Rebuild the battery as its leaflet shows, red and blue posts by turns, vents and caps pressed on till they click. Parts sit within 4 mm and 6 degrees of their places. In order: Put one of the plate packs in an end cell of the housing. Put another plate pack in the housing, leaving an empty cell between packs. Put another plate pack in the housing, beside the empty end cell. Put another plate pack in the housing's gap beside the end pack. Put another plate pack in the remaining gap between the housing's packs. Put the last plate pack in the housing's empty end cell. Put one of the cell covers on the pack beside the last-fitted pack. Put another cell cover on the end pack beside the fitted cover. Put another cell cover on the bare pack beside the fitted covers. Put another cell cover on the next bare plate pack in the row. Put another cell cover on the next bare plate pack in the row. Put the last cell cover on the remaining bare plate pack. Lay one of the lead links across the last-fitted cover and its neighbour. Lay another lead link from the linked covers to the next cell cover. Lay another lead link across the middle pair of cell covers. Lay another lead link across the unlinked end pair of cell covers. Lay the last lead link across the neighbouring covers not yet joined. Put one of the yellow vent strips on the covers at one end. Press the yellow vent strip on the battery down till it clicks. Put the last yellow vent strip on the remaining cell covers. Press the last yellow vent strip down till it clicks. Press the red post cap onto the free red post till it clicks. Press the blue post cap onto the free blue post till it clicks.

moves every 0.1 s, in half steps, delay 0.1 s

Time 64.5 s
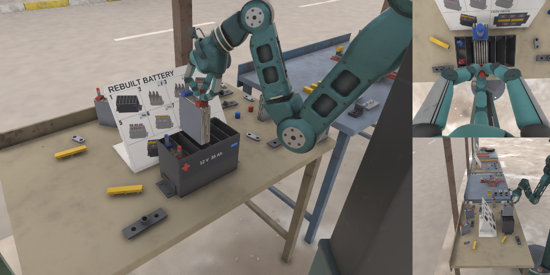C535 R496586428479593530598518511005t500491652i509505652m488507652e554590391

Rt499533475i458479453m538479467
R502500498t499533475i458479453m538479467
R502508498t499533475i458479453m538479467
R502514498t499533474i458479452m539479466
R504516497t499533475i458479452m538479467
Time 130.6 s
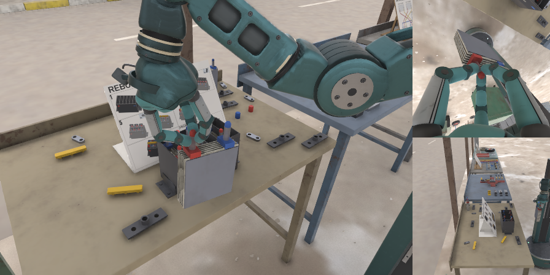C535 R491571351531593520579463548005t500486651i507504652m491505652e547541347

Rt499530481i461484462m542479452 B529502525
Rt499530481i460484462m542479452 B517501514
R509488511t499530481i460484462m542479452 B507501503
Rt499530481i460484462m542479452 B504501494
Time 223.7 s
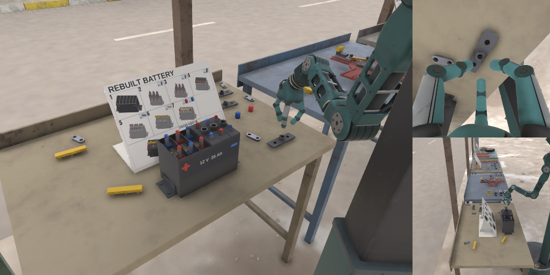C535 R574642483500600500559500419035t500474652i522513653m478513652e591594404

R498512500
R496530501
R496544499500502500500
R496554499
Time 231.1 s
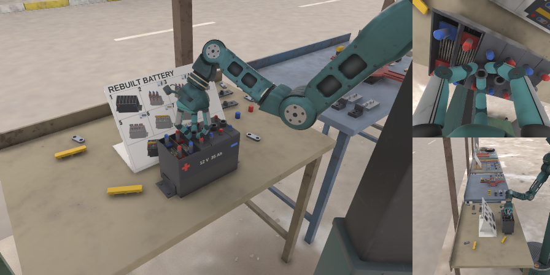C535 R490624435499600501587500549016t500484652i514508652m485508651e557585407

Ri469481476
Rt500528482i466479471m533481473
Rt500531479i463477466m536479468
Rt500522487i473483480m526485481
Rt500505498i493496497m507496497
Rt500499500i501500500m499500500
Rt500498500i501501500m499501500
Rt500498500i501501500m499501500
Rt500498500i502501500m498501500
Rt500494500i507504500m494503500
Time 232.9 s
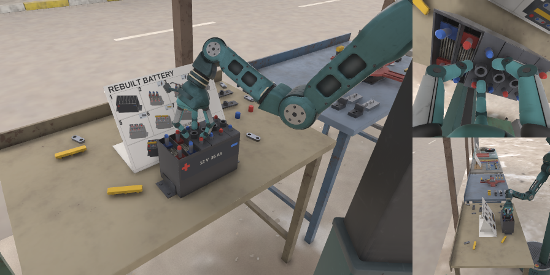C535 R490621435499600501587500549041t500475652i526515652m473515653e557585407

R564462531501522504500m505497499
R591476541501532504500i498499499
R602482545501536504500
R603486547501536504500
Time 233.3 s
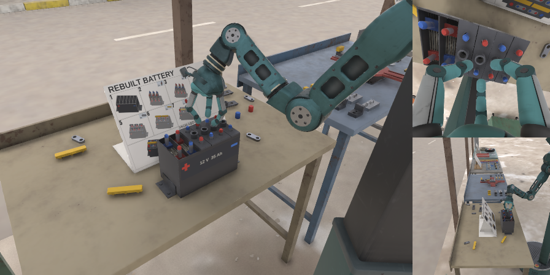C535 R503613441496600502594503534036t500475652i523514653m477513653e564588408

R601490547501536504500
R600490545503536503500
R600490545503536503500
R600490545503536503500
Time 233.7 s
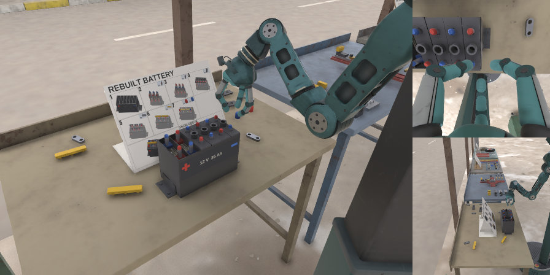C535 R524610451493600504599507508035t500475652i523513652m477513652e576592406

R603490547502538502500
R602490545502538502500
R600490545504536501500
R600490545504536501500
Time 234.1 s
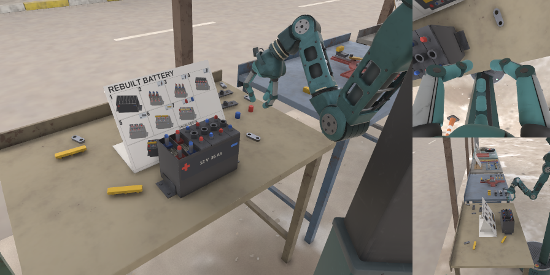C535 R546607461492599508598510481035t500475652i523513652m477513652e585594405

R602490545504536501500
R602490543504536501500
R600490543504536501500
R600490545504536501500
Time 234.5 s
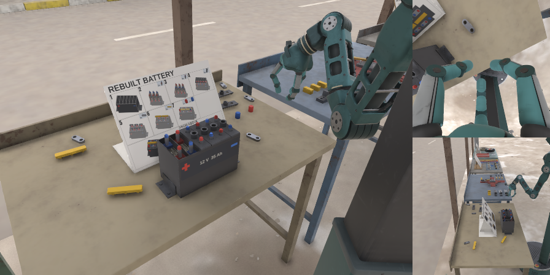C535 R568605471492599513589513456035t500475652i523513652m477513652e591594406

R602490545506536499500
R602490543506536499500
R602490543504536499500
R601490541504536499500
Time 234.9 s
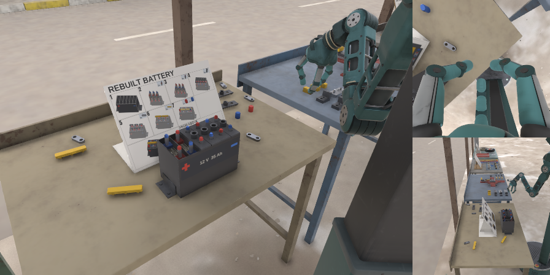C535 R590603480495598518574515434035t500475652i523513652m477513652e598592409

R601490541506536499500
R602490543506538499500
R601490541506538499500
R597490540506536499500
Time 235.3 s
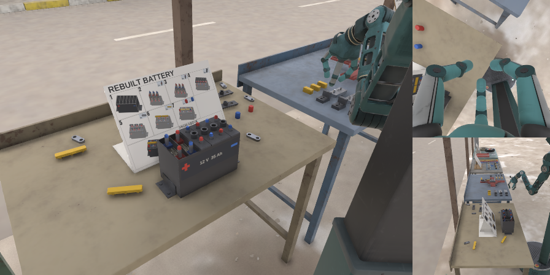C535 R613601489501598521553518417035t500475652i523513652m478513652e605590414

R590490537506532499500
R579492534503528497500
R561494525503522497500
R540496516503514497500
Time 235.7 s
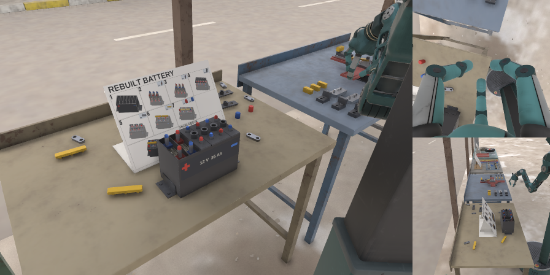C535 R632599497506597524532520407035t500475652i523513652m478513652e611586420

R518498508
R504498501502502500500
hold
hold
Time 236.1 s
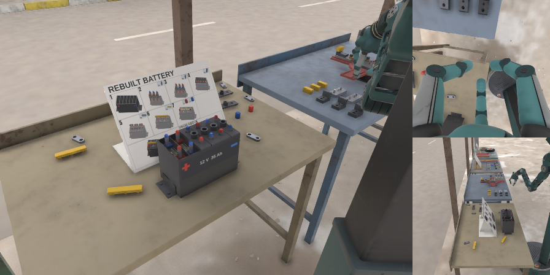C535 R638598500509597525526522406035t500475652i523513652m478513652e613585421

hold
hold
B496500507
B489500523
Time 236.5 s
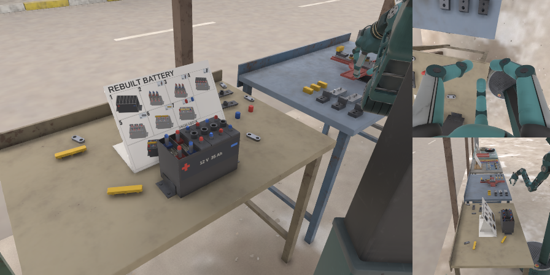C535 R638598500509596525526522406035t500475652i523513652m478513652e613585421

R498500498 B480499542
B475499553
R495494493 B475499550
B481499539
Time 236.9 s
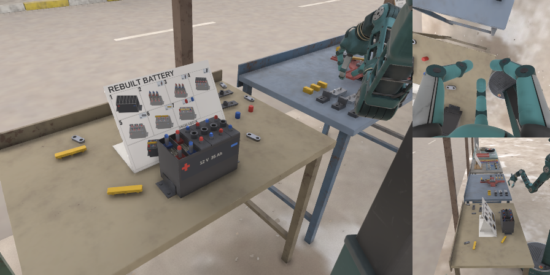C535 R621599496506597526537522410035t500475652i523513652m478513652e607585415

B490500521
R505506510498500500500 B502500509
R506508512 B516500511
B529500522
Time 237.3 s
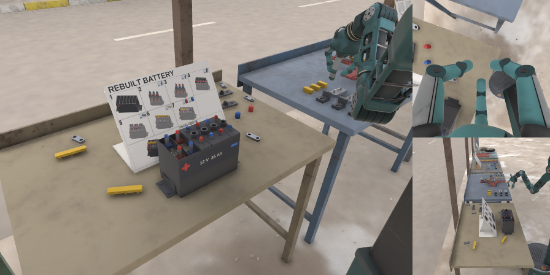C535 R612598494504596526543522412035t500475652i523513652m478513652e602585412

R494504508 B539501534
B548502544
B557502551
B563503555
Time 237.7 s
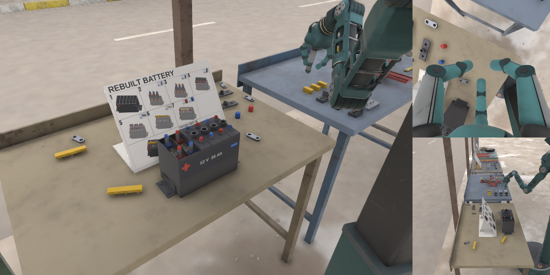C535 R592598513501597526552522417035t500475652i523513652m478513652e593585428

R498502504 B564503559
B564503558
B562503555
B557503551
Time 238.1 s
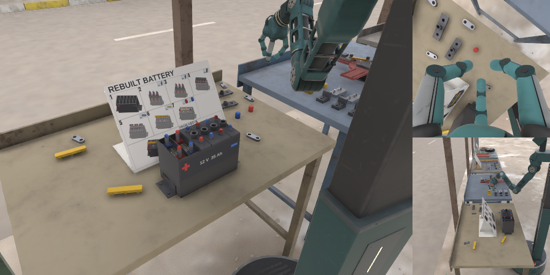C535 R558599539497597526565521427035t500475652i523513652m478513652e574585454

B549502545
B539502535
R506496496 B528501525
B516501513
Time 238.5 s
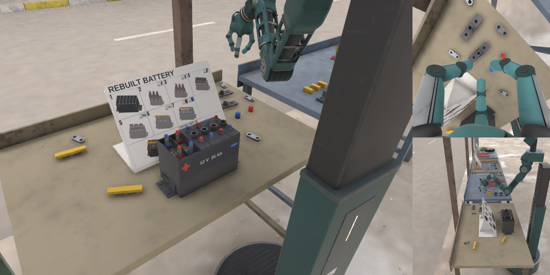C535 R530599552494597525574521436035t500475652i523513652m478513652e556585471

R509496495
hold
hold
hold
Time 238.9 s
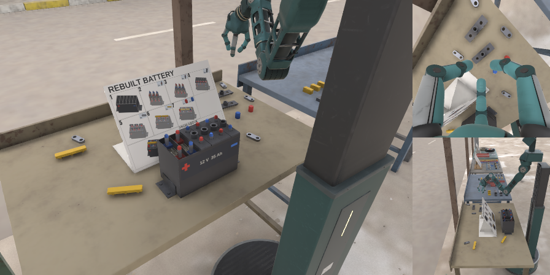C535 R528598553493597525575522437035t500475652i523513652m478513652e552585475

hold
hold
hold
hold
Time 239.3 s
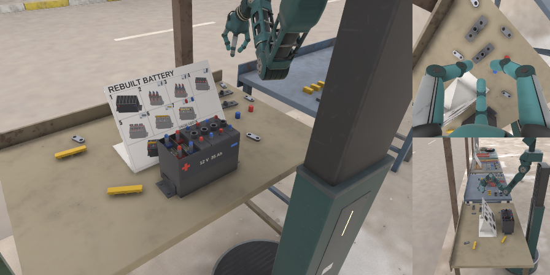C535 R528599554493597525575521437035t500475652i523513652m478513652e552585475

hold
R501502498 B500500500
R499510502e500510500
R499522502e500522500
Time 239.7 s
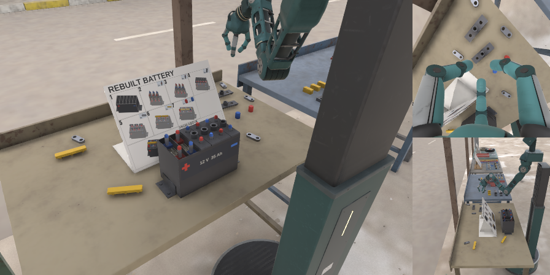C535 R528599553493597525575522437035t500475652i523513652m478513652e552585474

R500534500e499534502
R500542500e501542498
R500550500e500546496
R500550500e500544496
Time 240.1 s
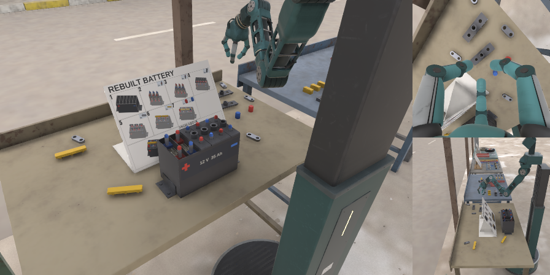C535 R528607553493597525575522437035t500475652i523513652m478513652e553592474

R500546500e501542498
R500540500e500540500
R500540500e500542500
R500542500e500542500
